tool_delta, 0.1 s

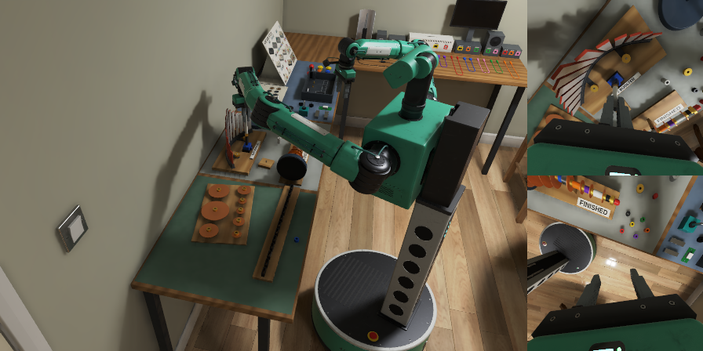R 363 837 1676, -1 100 0, -28 -1 96, 56. L -71 928 1589, 0 100 -1, 92 0 39, 7. Base. Camera 1116, 0 62 78, 100 -1 0

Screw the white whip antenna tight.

R500500500 L501499500500501560493 B500500500
